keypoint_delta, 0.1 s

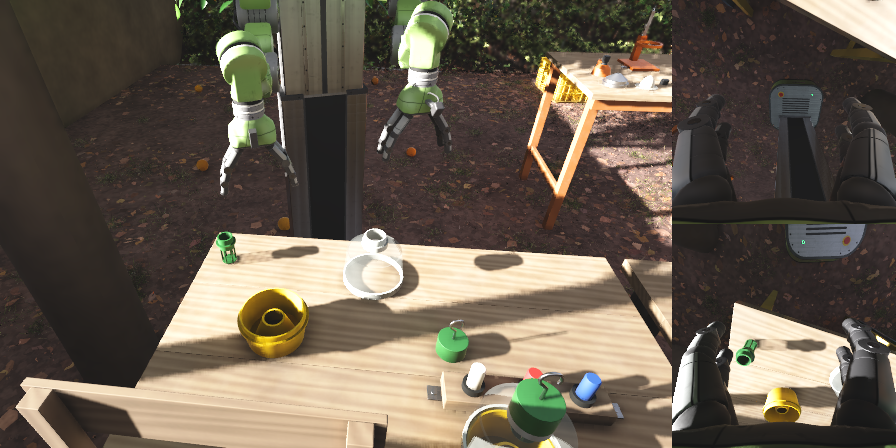R -169 460 768, 0 100 0, 97 0 24, 126, tips 18 -74 147, 18 74 147, -18 74 147, -18 -74 147. L 176 429 857, 0 100 0, -97 0 -24, 126, tips 18 74 147, 18 -74 147, -18 -74 147, -18 74 147. Base. Camera 1447, 0 60 80, 100 1 0

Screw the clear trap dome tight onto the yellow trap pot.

R500499503500499500500499500 L500499503 B512498487
